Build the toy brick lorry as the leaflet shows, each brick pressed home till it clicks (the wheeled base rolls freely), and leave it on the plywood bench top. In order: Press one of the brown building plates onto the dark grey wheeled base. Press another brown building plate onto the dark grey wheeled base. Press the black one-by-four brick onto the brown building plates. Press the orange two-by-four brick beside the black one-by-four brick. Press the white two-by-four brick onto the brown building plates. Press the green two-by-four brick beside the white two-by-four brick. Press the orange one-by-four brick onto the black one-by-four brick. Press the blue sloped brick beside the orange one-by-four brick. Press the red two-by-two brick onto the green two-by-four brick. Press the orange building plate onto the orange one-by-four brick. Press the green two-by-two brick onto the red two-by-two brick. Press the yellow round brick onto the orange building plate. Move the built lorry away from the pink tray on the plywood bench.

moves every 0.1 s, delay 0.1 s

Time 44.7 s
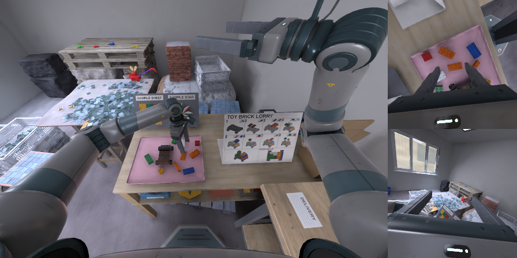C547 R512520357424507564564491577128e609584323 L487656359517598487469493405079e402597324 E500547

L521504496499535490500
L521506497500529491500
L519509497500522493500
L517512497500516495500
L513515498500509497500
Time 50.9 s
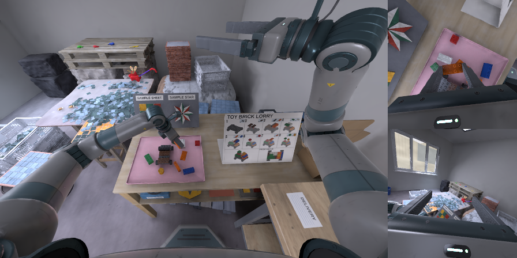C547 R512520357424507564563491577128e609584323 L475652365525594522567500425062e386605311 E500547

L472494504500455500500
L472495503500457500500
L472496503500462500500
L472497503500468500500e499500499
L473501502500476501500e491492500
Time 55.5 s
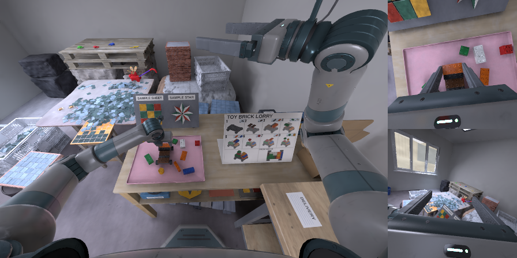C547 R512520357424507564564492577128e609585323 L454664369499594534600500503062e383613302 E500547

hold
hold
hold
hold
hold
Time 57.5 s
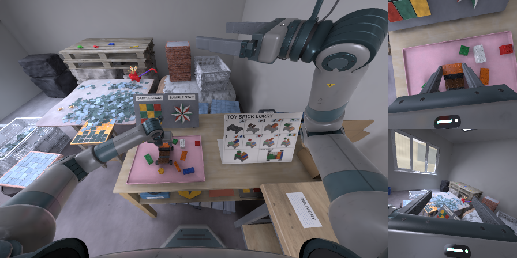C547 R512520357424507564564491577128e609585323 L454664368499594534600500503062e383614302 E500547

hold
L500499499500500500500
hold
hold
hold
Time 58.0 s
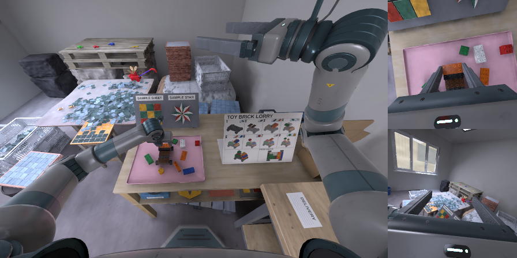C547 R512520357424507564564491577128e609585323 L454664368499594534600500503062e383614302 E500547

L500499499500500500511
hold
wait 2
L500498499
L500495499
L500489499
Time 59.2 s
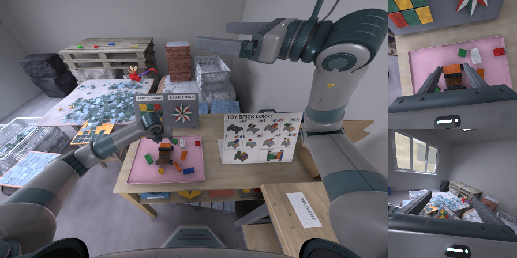C547 R512520357424507564564491577128e610585323 L456655369499594534600500503073e385610306 E500547

L550507518500495500486e544489533
L545520516500495500500
L535526512500495500493
L521526507501497500500
L510523502
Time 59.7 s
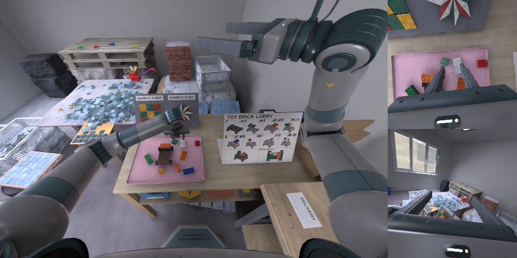C547 R512520357424507564564492577128e609585323 L476659376496594533599500512048e403609318 E500547

L502516500
L501510499
L500505499
L500502499
hold
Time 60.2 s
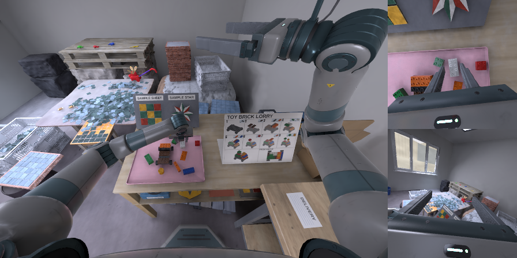C547 R512520357424507564564491577128e609585323 L479666378495594534599500513048e407612317 E500547

hold
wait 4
L500502500
L500505500500501500500
L500510500
L500514500
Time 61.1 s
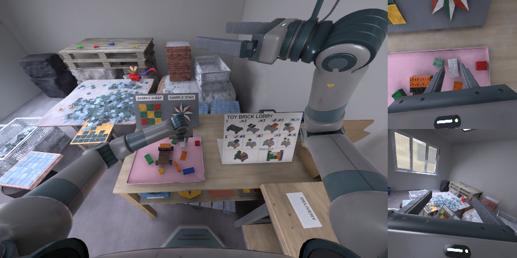C547 R512520357424507564564491577128e609585323 L479667378496594534599500512048e407612316 E500547

L500515500
L500513500
L500508499
L499504499
L499501499
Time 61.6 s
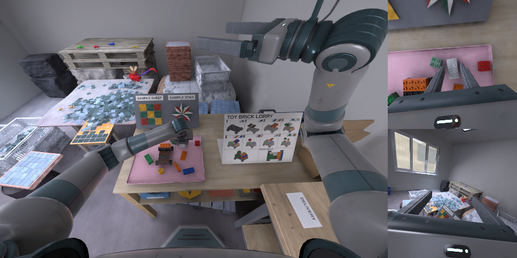C547 R512520357424507564564492577128e609585323 L479673378496594534599500512048e407615315 E500547

hold
hold
L500499499500500500460
L500499499500500500460
L500499499500500500462
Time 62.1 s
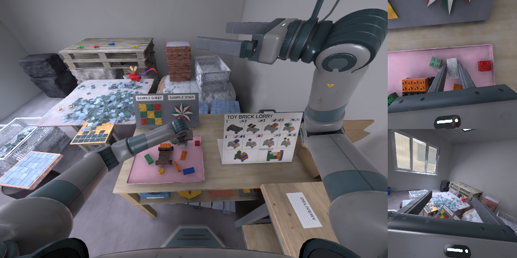C547 R512520357424507564564491577128e609585323 L479674378496594534599500512031e407615315 E500547

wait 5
L499493499
L498484498
L493471493500501500500
L486462486500502500500
L474459476500503500500
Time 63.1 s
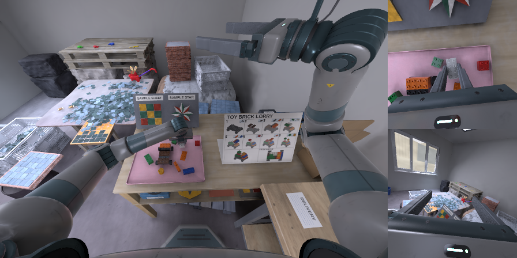C547 R512520357424507564564492577128e609585323 L478669377496594534599500511030e406613316 E500547

L464462467500504500500
L456469461500504500500
L453477458499504500500
L452487457499504500500
L455496459499503501500
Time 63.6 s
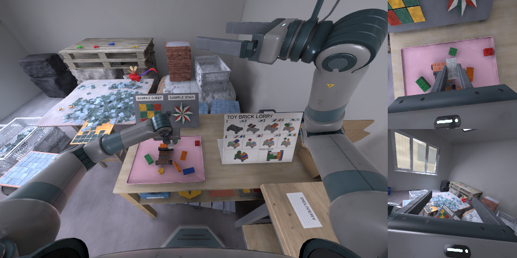C547 R512520357423507564563491577128e609585323 L463653363498594535600500506030e387608309 E500547

L467508469499502501500
L481516482
L492517492
L498512497
L500506498
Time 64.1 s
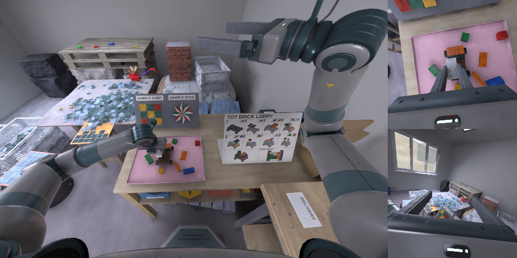C547 R512520357424507564563491577128e610585323 L450657352499594534600500502030e373607298 E500547

L500502499
hold
hold
hold
hold
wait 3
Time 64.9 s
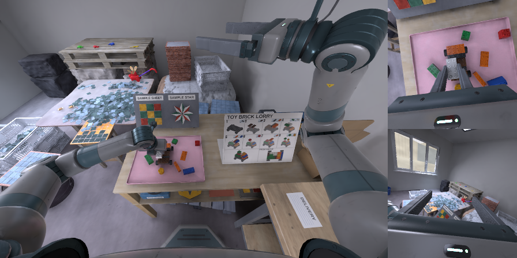C547 R512520357424507564564491577128e609585323 L450658352499594534600500503030e373608297 E500547

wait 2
L501500499500500499500
L502501498
L501503498
L500505498
L500507499
L500509499
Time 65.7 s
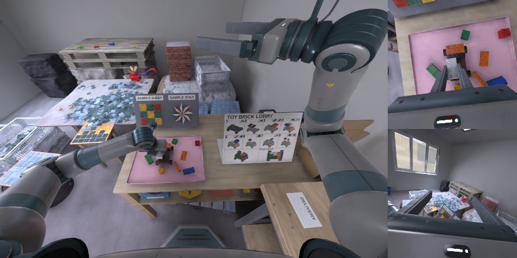C547 R512520357424507564564491577128e609585323 L450660351500594534600500502030e373608297 E500547

L500507500
L500505500
L501503500
L501502500e499499501
L501501500e500498502
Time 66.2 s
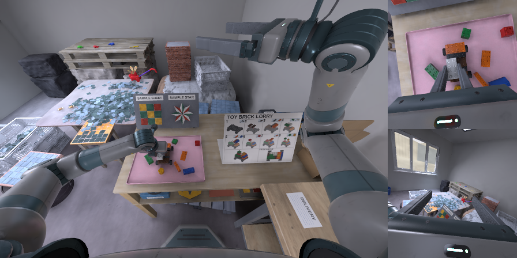C547 R512520357424507564564491577128e609585323 L450663352500594534600500503030e373610296 E500547

L501501499
L502501499
hold
L502502499
L501502499
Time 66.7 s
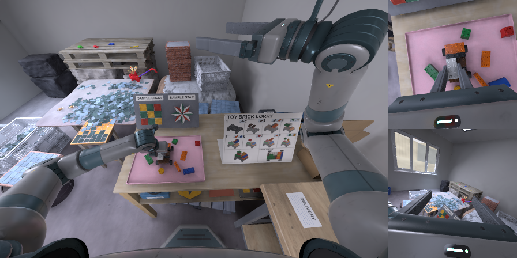C547 R512520357424507564564491577128e609585323 L451663352499594534600500503030e373609297 E500547

L500505498
L500508498
L500511497
L500513497
hold
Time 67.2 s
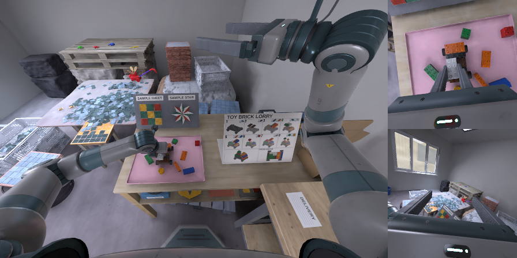C547 R512520357424507564564491577128e609585324 L450664353499594535600500503030e373610296 E500547

hold
L500506498
L500502498
L500501499
hold
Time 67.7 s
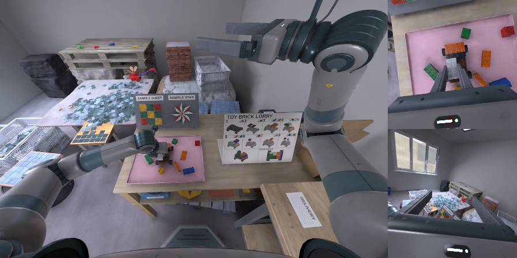C547 R512520357424507564564492577128e609585323 L450664352499594535600500503030e373610296 E500547

L500501498
hold
hold
hold
hold
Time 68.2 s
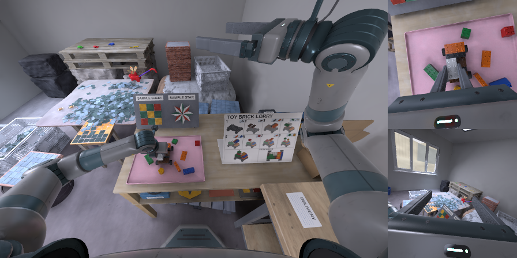C547 R512520357424507564564491577128e609585323 L450664352499594535600500503030e373610296 E500547

hold
hold
L500499499500500500500
hold
hold
hold
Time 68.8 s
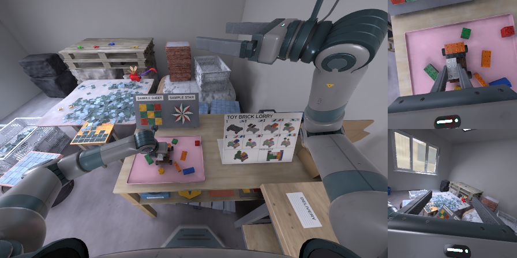C547 R512520357424507564564491577128e609585323 L450664352499594535600500503030e373610296 E500547

L500499499500500500510
hold
hold
hold
L500498499
L500495499
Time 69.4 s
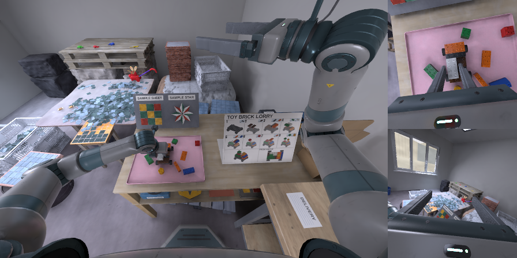C547 R512520357424507564564491577128e609585323 L450664352499594535600500503040e373610296 E500547

L499489498499501500500
L497482498499503500500
L493477498498508500500
L486479497498518501500
L480484497497528501511
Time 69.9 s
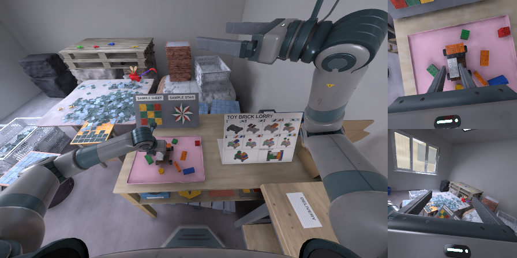C547 R512520357424507564564491577128e609585323 L449659351501594533600500498040e371607297 E500547

L475492496497535501500
L474497496497538501515
L474502496499539500500
L475507496500538499512
L477512496501533499500
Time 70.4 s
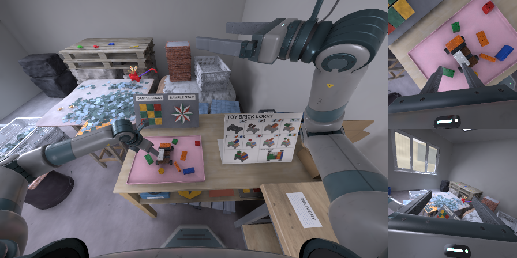C547 R512520357424507564563491577128e610585323 L439656350515596525586500449063e357593289 E500547

L481517497501526499505
L488521497501516500500
L493521498
L498516499
L500509500
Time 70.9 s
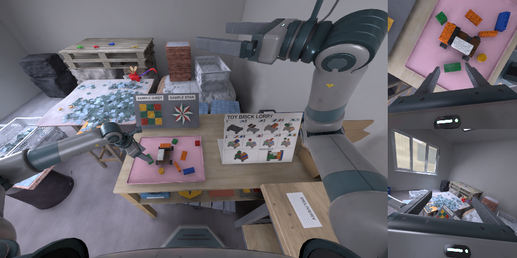C547 R512520357424507564563491577128e610585323 L431664349524595519562500422080e351590281 E500547

L501504499500500500500
L501502499
hold
hold
hold
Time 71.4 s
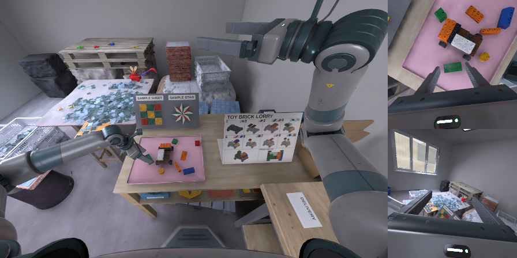C547 R512520357424507564564491577128e610585323 L431667349524595519562500421080e351591281 E500547

hold
hold
L501499499
L502499499
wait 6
L501501499
L501503500
L501508500500500499500
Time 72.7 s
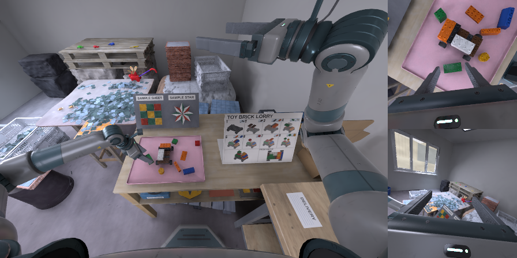C547 R512520357424507564564491577128e610585323 L431667349524595519562500421080e351592281 E500547

L501512501
L501513500
L501511499e503503503
L501507499
L500503499
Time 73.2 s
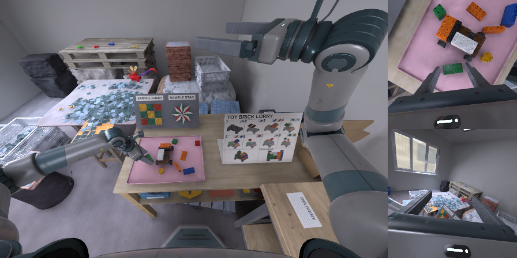C547 R512520357424507564564491577128e610585323 L432672350525595519562500421080e352594281 E500547

hold
hold
hold
L501499499500500500460
L501499499500500500460
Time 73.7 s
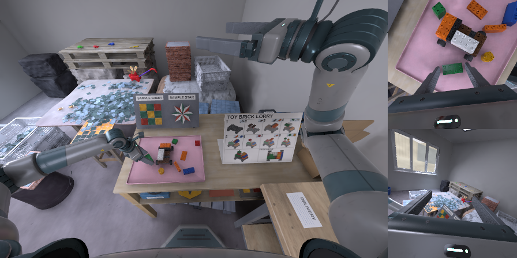C547 R512520357424507564564491577128e610585323 L432673350525595519562500421075e352593281 E500547

L501499499500500500460
L501499499500500500490
L501499499500500500490
L500499499500500500490
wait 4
L501494499
L501487499
L503474499500505501500
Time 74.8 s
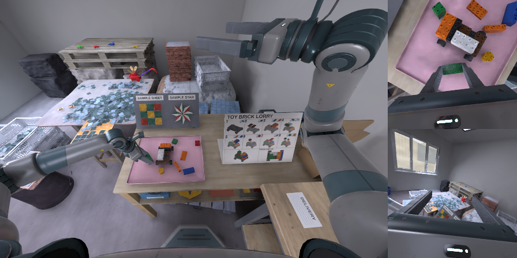C547 R512520357424507564564491577128e609585323 L432672350525595519562499421062e352593281 E500547

L507463498500512501500
L517454497500521500500
L528452496500527500500
L542459495500530500500
L551470495500531500500
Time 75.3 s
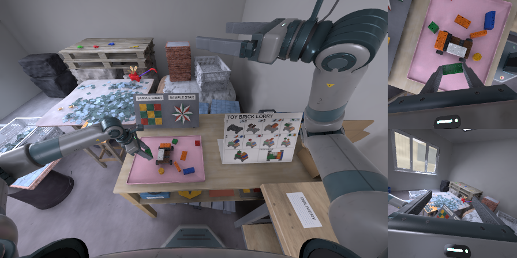C547 R512520357424507564564491577128e610585323 L437656349528595514543500410062e352587286 E500547

L554485495500528500500
L550498496500524500500
L535510496500515500500
L519517497500507500500
L506516498
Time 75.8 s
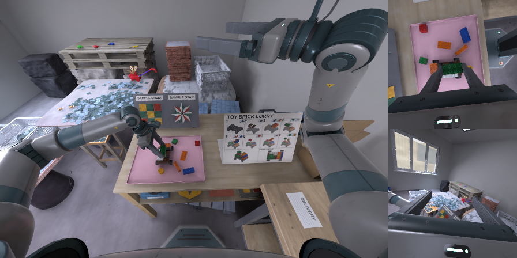C547 R512520357424507564564492577128e609585323 L458651348531595501504500400062e365590302 E500547

L502511498
L500505499
L500502500
hold
hold
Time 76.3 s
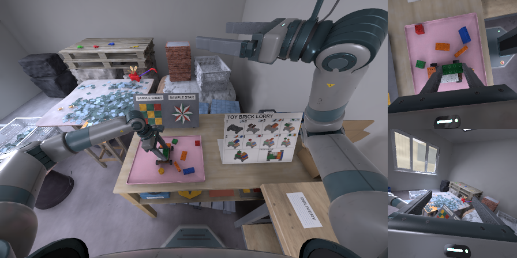C547 R512520357424507564564491577128e609585323 L460656347531595501502500400062e367593302 E500547

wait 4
L500500499
L500501499501500499500
L500504499e500499500
L500508499
L500511499
